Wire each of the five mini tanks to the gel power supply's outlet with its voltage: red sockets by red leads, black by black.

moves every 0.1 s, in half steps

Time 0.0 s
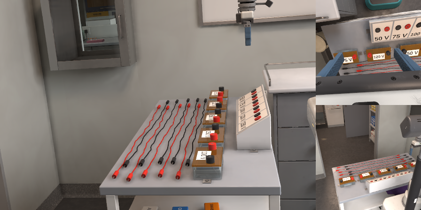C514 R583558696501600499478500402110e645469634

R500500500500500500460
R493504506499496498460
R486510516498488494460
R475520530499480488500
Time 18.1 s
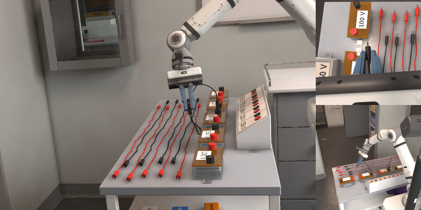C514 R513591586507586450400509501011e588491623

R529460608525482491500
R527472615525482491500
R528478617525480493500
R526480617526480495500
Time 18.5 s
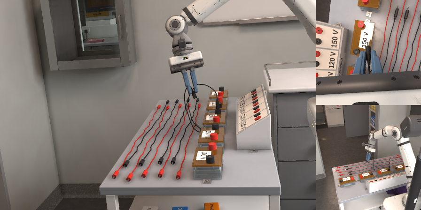C514 R518584610517593468402515490011e592488628

R526480617526480495500
R526482619526482495500
R526482617526480495500
R528482617526480497500
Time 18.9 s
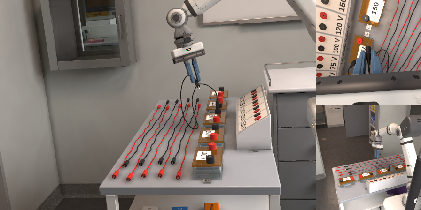C514 R522580631522596485404519481011e595486633

R532482616526478497500
R544486615528478496500
R558492606529476498500
R571498595529474500500
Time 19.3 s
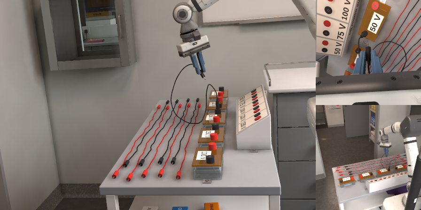C514 R531577658524597509408525470010e602482637

R587504576529474500500
R597510559527476501500
R606518546527476501500
R608522539525476501500
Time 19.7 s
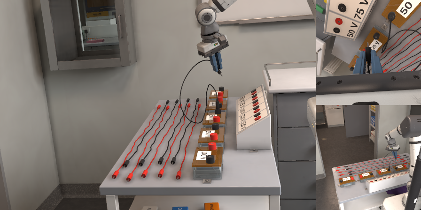C514 R550578671519593532414531460010e617475635

R604526540523476502500
R599530543524478504500
R588542550522480504500
R573554548519482503500
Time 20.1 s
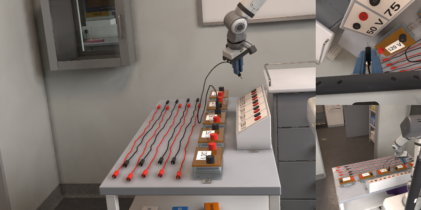C514 R571585681509587549420536452011e632471634

R554558531513488501500
R538552510
R521530501
hold
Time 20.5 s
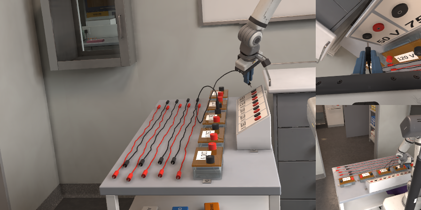C514 R579595685506584554423538449011e630471635

R500502500
hold
R500500500500498500500
hold
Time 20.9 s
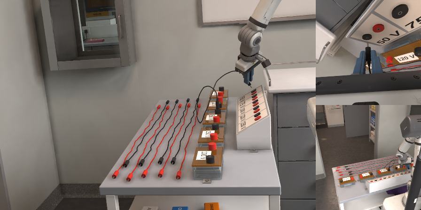C514 R579595685506584554423538449011e630471635

hold
R504506499
R508514498
R508514498
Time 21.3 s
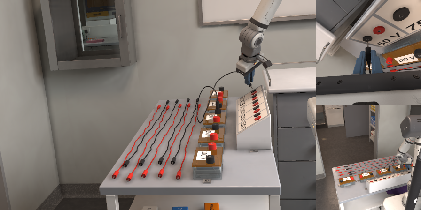C514 R580596685505584554423538449011e629472635

R504508499
R504506501
R504506501
hold
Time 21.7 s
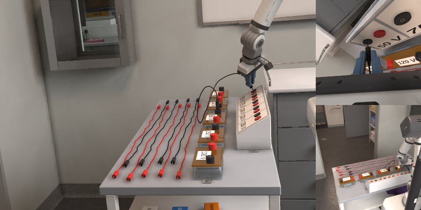C514 R581598685505584554423538449011e628472636

hold
hold
R504502499
R504506499
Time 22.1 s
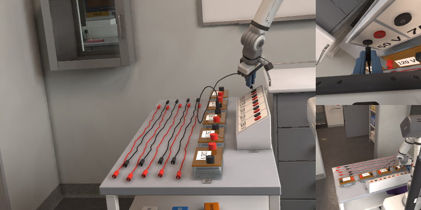C514 R581598685505584555423538449011e628472636

R506510498
R508512498
R510514497
R510514497
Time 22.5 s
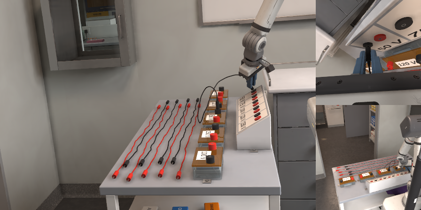C514 R582600685504583555423538449011e627472636

R512518497
R512520497
R510518497
hold
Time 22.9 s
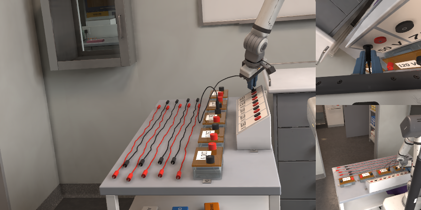C514 R583601685504583556423538449011e626472636

hold
R506508498
R504504499496502499510
R502502499
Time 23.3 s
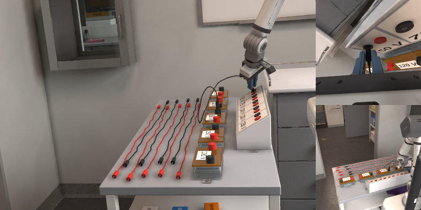C514 R583601684505583555423538449017e626472636

hold
hold
hold
hold
